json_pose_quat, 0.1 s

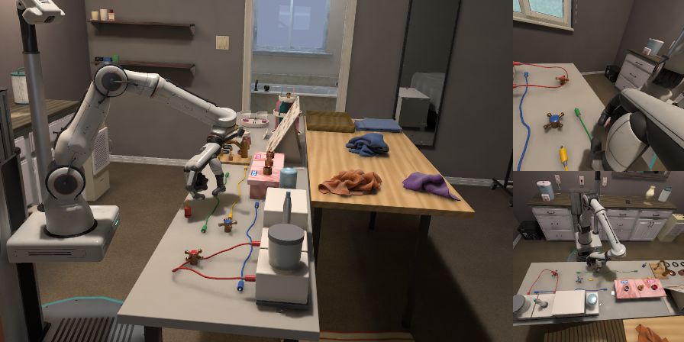R 528 -4 66, 20 -30 -93, -84 -54 0, 15, tips 24 41 155, 25 93 157, 9 62 105, -14 57 94, -30 56 84. Base. Camera 547 -1403 672, 9 94 -34, 100 -8 4
{"arm": {"position": [0.528, -0.004, 0.066], "rotation": [0.087, 0.863, -0.470, 0.161], "gripper": 0.015, "thumb": [0.024, 0.041, 0.155], "index": [0.025, 0.093, 0.157], "middle": [0.009, 0.062, 0.105], "ring": [-0.014, 0.057, 0.094], "little": [-0.030, 0.056, 0.084]}, "base": [0.000, 0.000, 0.000]}

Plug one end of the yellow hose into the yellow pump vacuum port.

{"arm": {"position": [0.549, -0.004, 0.062], "rotation": [0.097, 0.823, -0.537, 0.154], "middle": [0.009, 0.062, 0.106], "ring": [-0.014, 0.057, 0.093]}}
